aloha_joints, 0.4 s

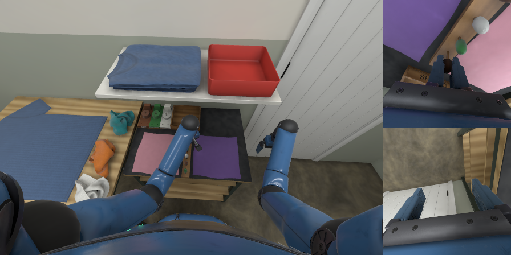R joints 23 19 84 0 -103 -23, 516 -396 23, 0 0 -100, 0 100 0, 94. L joints -25 16 95 -9 -103 45, 528 46 65, 18 8 -98, -38 92 0, 17. Torso joints 619. Head 3 54. Camera 103 4 794, 58 3 -81, 5 -100 0
[-0.430, 0.286, 1.650, -0.150, -1.796, 0.782, 0.18, 0.393, 0.335, 1.459, 0.000, -1.794, -0.393, 1.00, 0.619, 0.051, 0.950]

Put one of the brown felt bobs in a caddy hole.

[-0.429, 0.299, 1.686, -0.152, -1.846, 0.774, 0.13, 0.393, 0.335, 1.459, 0.000, -1.794, -0.393, 1.00, 0.619, 0.053, 0.949]
